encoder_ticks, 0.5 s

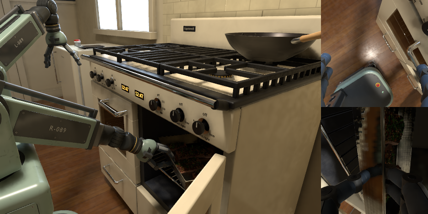R joints -20 59 12 -76 -34 96, 587 -116 562, 78 -30 -55, 53 -15 83, 3, tips 0 -15 144, 12 4 146, -12 4 146. L joints 39 120 2 0 -110 105, 368 428 891, 14 11 -98, 81 -58 5, 126, tips 0 75 145, 12 -74 147, -12 -74 147. Torso joints 412. Camera 121 -689 1071, 55 75 -36, 81 -59 0
1820,2715,12,1188,1659,3136,3,0,-15,144,12,4,146,-12,4,146,2493,3411,2,2049,800,3247,126,0,75,145,12,-74,147,-12,-74,147,412

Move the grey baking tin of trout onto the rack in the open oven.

1937,2698,43,1047,1866,3135,0,0,1,138,12,-18,132,-12,-18,132,2494,3411,1,2049,801,3246,126,0,75,145,12,-74,147,-12,-74,147,413
